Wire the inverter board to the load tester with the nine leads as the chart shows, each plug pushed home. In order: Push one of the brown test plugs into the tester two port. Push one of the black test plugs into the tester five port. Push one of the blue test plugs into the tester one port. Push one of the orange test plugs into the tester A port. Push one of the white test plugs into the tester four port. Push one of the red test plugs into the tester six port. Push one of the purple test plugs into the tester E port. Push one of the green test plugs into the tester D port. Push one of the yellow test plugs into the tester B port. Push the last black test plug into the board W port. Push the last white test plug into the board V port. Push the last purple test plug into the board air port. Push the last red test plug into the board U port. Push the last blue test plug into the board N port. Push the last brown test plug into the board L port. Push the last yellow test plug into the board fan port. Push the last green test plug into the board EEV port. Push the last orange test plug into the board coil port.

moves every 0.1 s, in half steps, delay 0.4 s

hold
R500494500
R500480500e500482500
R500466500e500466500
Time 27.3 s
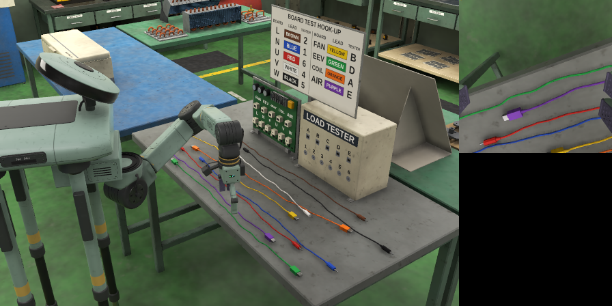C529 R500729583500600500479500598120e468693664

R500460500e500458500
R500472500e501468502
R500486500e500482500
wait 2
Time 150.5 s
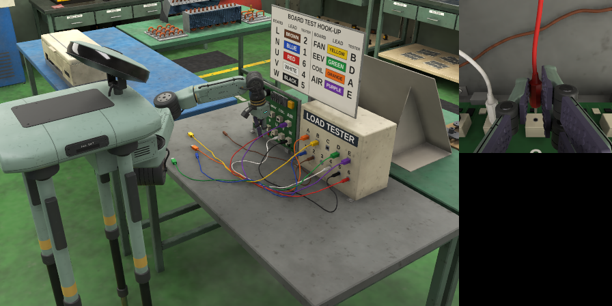C529 R533742729516598511445500584012e437702710

R517500512502500496500
R518500513503500495500
R516500510
hold
R502500503502500499500
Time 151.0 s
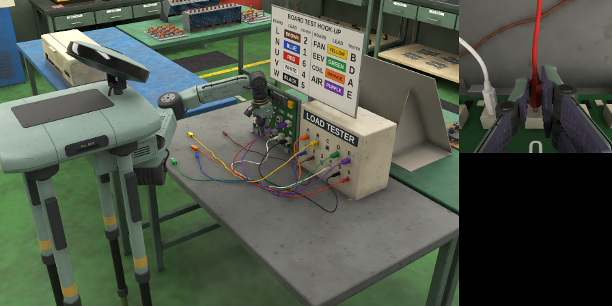C529 R536742731516598510446500584012e440703710

R497500500500500500500
R496500498
Re497492500
hold
hold
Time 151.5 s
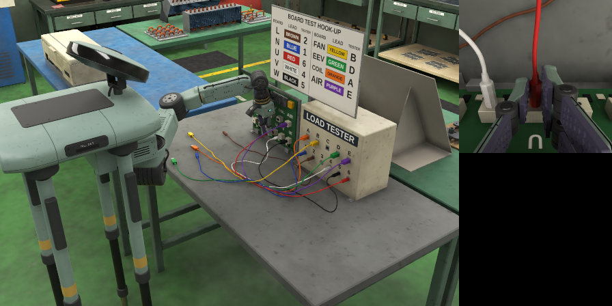C529 R538742733517598510446500584012e442703710

R497500500500500503510
hold
R500500500500500500500
hold
hold
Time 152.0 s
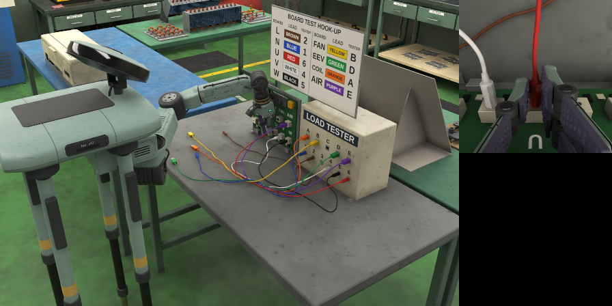C529 R538742733517598511446500584012e441702710

hold
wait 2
R487490493500500500508
R472478481500498500500
R451464468500490500500
R435460454500480500500e439470497
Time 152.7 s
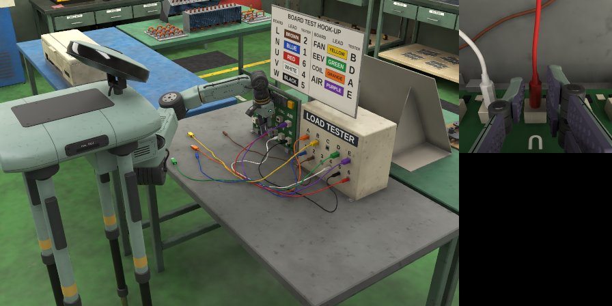C529 R538742733517598510446500584022e442702710

R415470442498466501500e421468494
R399482438498456501500e408474491
R388500453498454501500e400486488
R382512471498454501500e397492483
R378518485496452501500e394498477
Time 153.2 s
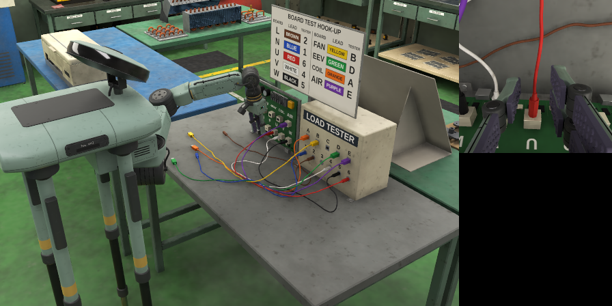C529 R527735725516598513438500578030e432698710

R380518494496452501500e395500471
R379520497498452501500
R382520497498454501500
R388522497497452502500
R395522500497452502500e420502454
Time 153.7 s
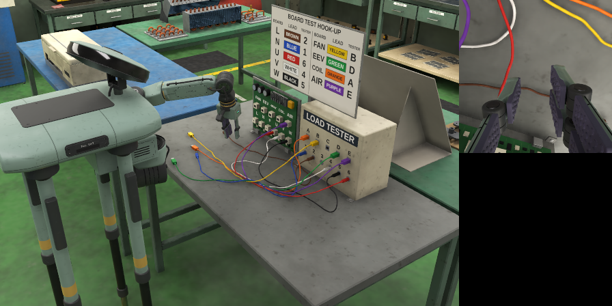C529 R497736715510598518411501546030e406695705

R418526499498454501500e439496459
R437530502498454501500
R466532502498460501500
R488528502498470501500
R500518500501484502500
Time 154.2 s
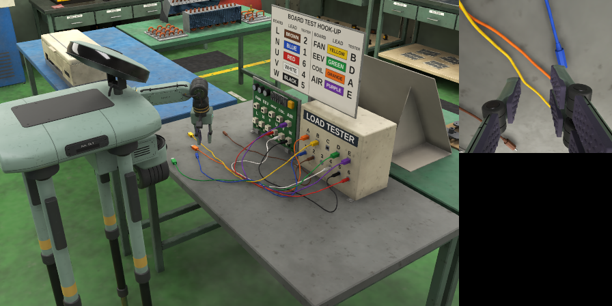C529 R469741714502598519400501505030e381696694

hold
R500500500500500500500
hold
R500502500500500500492
R500516500
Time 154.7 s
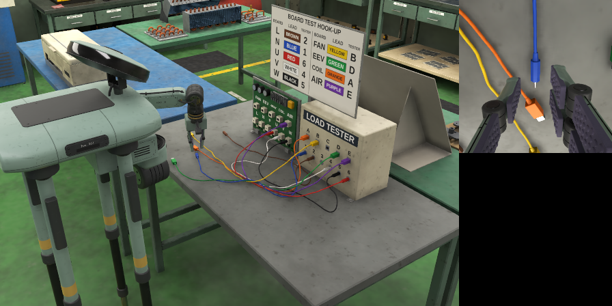C529 R463748714496598519402500479030e376696691

R502532499
R502542499
R499544498500502500500e497516502
R499534498
R499524498500500500478
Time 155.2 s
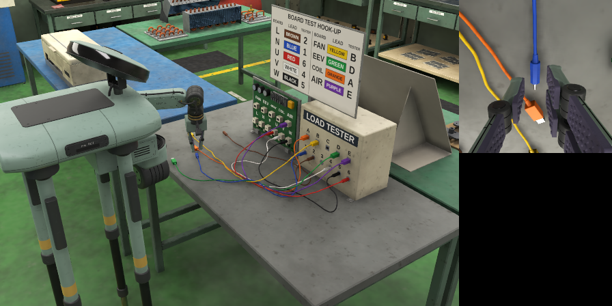C529 R463750714496598519402500479022e376697691

R500514500
R501506502
hold
hold
hold
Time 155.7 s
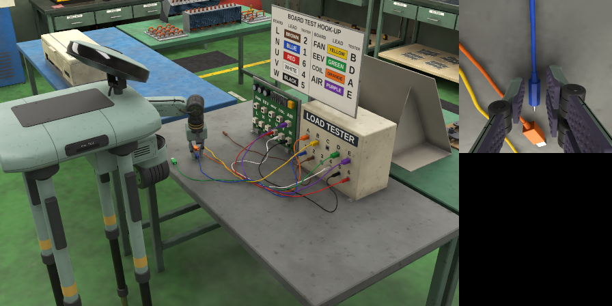C529 R462759714496598519402500480021e375701692

R500482500
R504460502500502500500
R520434509500512500500
R542424520500526500500e537468514
R569436535500538500500e559474529
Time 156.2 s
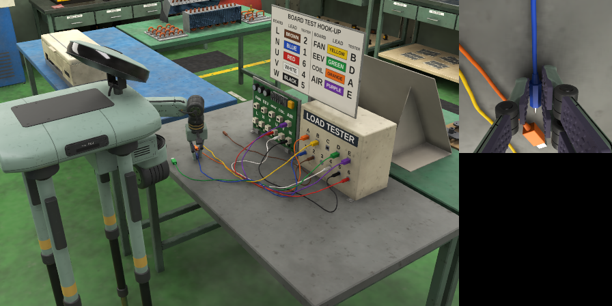C529 R463759714496598519402500479012e375701692

R592452547500548500500e579488542
R605468554500552500500e589500547
R610476558502554499500e596504543
R612480559502554499500e597508538
R610486561502554499500e597512532
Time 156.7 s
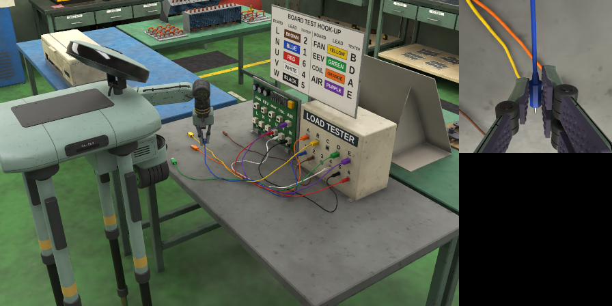C529 R473743720500598519400500500012e383696695

R607496563502554499500e595514526
R597506561503554498500
R581516556503554498500
R563524550503552498500
R544522539503544498500
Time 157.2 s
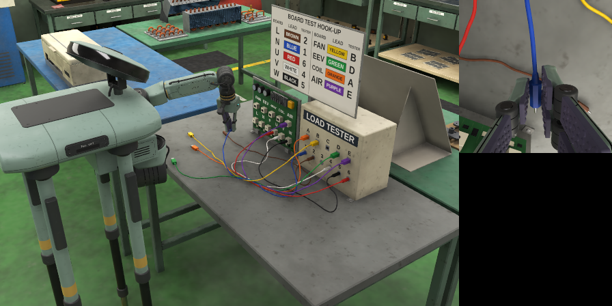C529 R502737735508599515412500547012e408697706

R527518527502534499500
R512510516
R504504505502506499500e503496500
hold
hold
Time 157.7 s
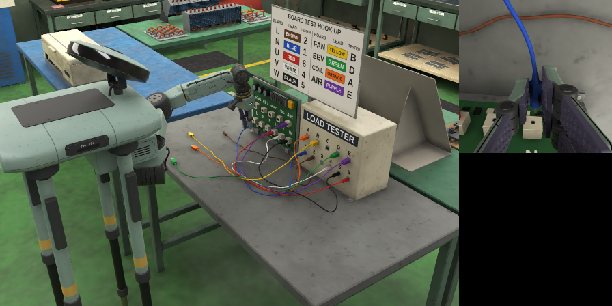C529 R518741747515598511438501579012e427703711

R498502501
R500502503
R507500505
R513500507
R513502507
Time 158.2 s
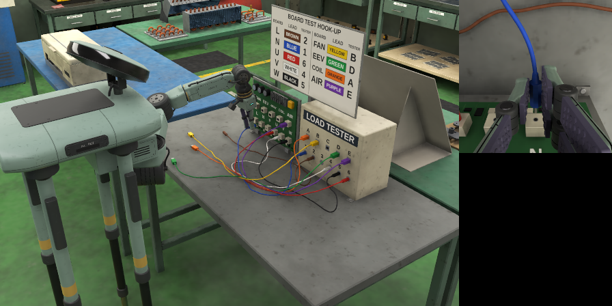C529 R520742749516598510445500584012e428703711

R513500507
R512500508
R515500509
R517500512503500498500
R520502512
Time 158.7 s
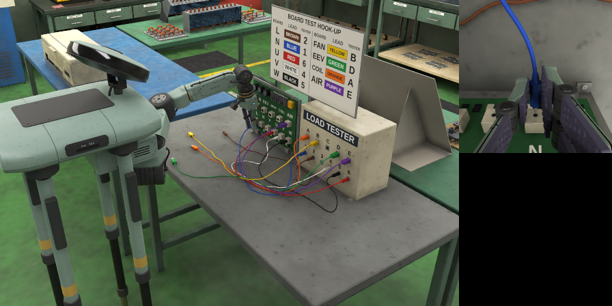C529 R522742751516598510445500584012e431704711

R516500510
hold
R501500502
R497502500502500499500
R496500498500500500500
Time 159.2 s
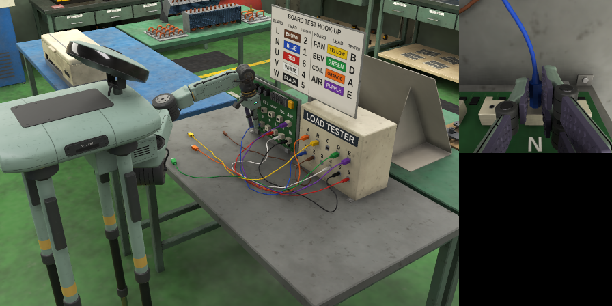C529 R525742753516598510445500584012e435704711

hold
hold
R499500498498500501510
R500500500
hold
hold
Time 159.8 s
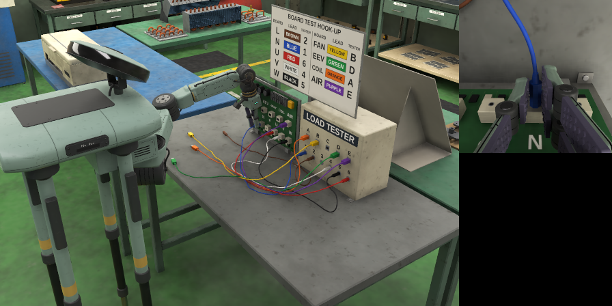C529 R525742753517598511445500584012e435704711

hold
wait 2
R493496495500500500508
R485488491500498500500
R475480484500488500500e473484498
R467476481500474500500e463476496
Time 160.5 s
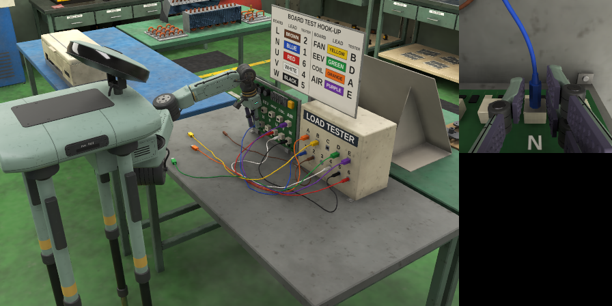C529 R525742753516598510445500584022e435704711

R455478485500460500500e455476495
R442480495500450500500e452480495
R435492511498446501500e454486493
R433502528498444501500e459492494
R436512538498444501500e469496497
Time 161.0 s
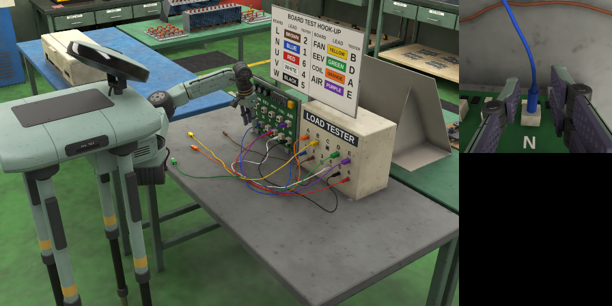C529 R519738749515598513435500576030e430701710

R443516543500446500500e472500497
R447520545500444500500e482504499
R454522542500444500500e493502501
R463524537498444501500e500502500
R472524532500444500500e507502502
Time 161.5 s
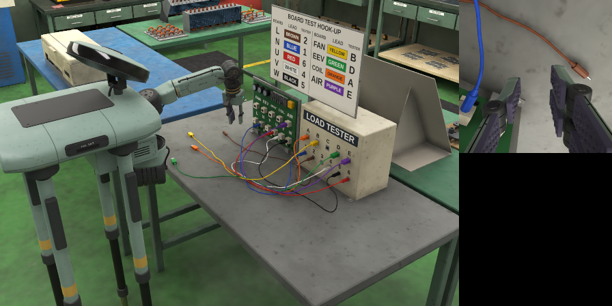C529 R504737753508598518409500541030e418698709

R482526525500444500500e515502503
R493526516500448500500
R500522510500454500500
R505516506501466502500
R504510502501482502500
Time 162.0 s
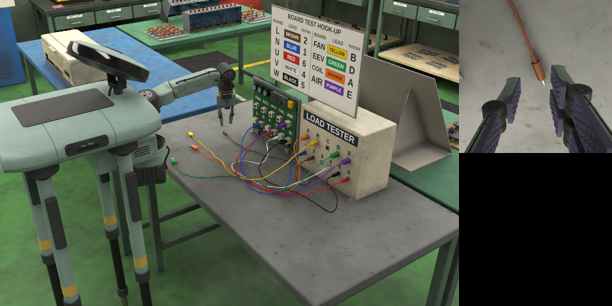C529 R493743764498598519401500490030e416699709

R500504500500494500500
R500500500
hold
R500502500500500500492
R500516500
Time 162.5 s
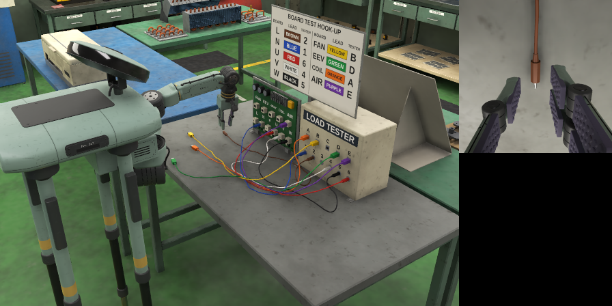C529 R492748766491598517410500456030e421700710

R500530500500502500500
R500542500
R500544500
R500536500e493510501
R500524500500500500478e494504499
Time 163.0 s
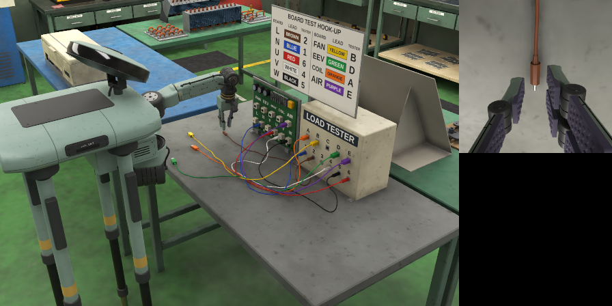C529 R492750766492598517410500456022e421701710

R499512498
R500508500
R501502502
hold
hold
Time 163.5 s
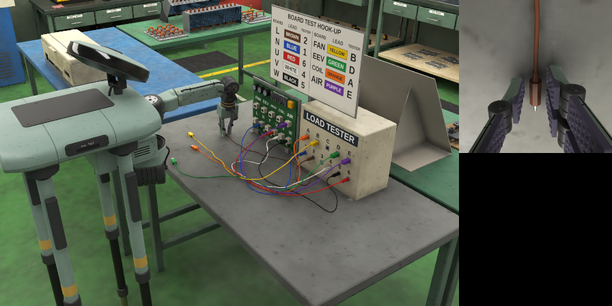C529 R492758766492598517410500456022e420705711

hold
R500492500
R499482498502502499500
R498468497502512499500
R498456494500526500500
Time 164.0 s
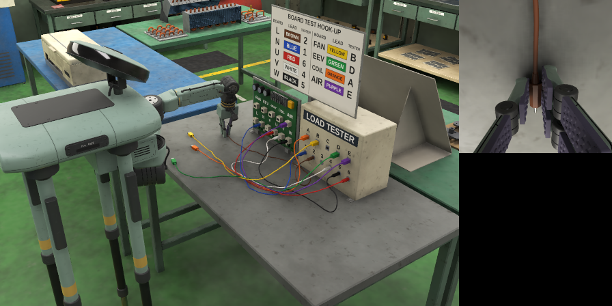C529 R492759766492598517410500456012e420705711

R503446488498540501500
R508440478500550500500e485470491
R518442465500554500500
R527448458500556500500
R541462452498556501500
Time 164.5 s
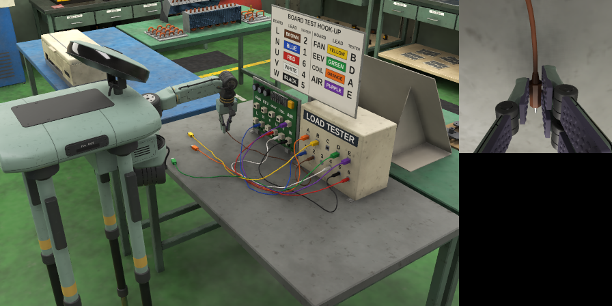C529 R492753766494598518406500465012e418703710

R548474454500556500500
R552488469500554500500e522500502
R551498487500556500500e529504505
R545510508500554500500e532514508
R538516518499554498500e526520507
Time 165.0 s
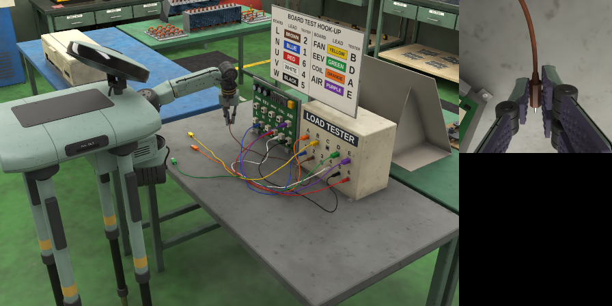C529 R499739756503598519401500517012e416698708

R529516523499556498500
R519514523502554499500
R512510518502546499500
R507508515502534499500
R503504507500518500500
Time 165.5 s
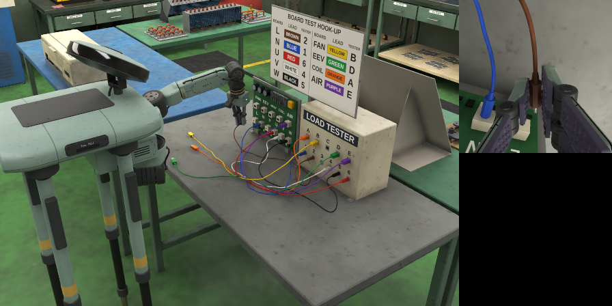C529 R511740755512598514422501563012e423700710

R502502503501506502500
hold
hold
R505498503
R511498507
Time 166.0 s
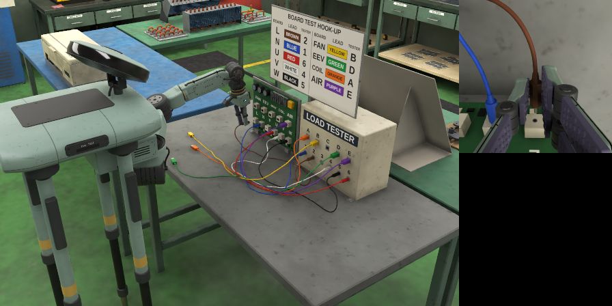C529 R513742759516598510445501583012e427705711

R513500507500502500500
R512500508
R515500509502500499500
R516500510
R519500511502500496500
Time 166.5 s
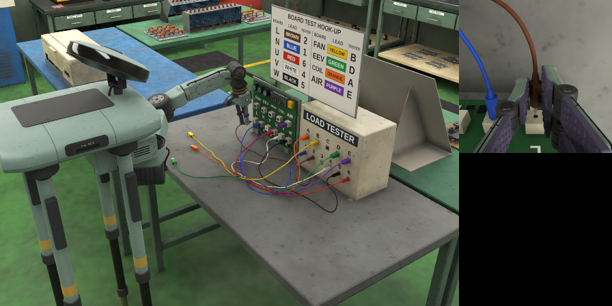C529 R514742760516598510445500584012e429704711

R520500512503500495500e509496498
R516500510
hold
R503500500502500499500
R498500497500500500500
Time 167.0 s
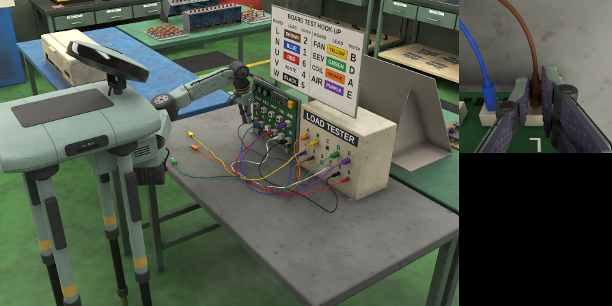C529 R518742762516598510445500584012e433705711

hold
hold
R499500498498502501510
hold
hold
